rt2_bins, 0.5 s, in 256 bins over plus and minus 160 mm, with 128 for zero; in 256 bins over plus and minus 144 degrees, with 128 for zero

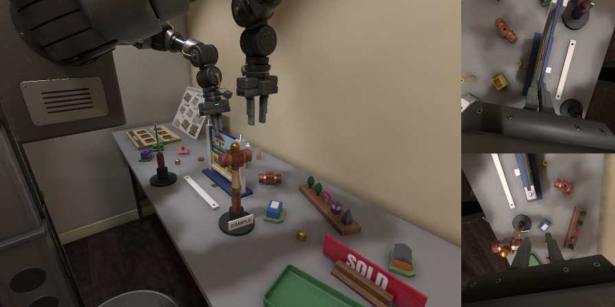R 488 -179 303, 0 0 -100, 100 -9 0, 30. L 510 56 202, -2 -26 -97, -100 8 0, 5. Camera 15 -683 489, 55 74 -39, 80 -61 -3

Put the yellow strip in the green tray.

0 128 128 128 128 128 128 186 129 128 155 128 128 128 255
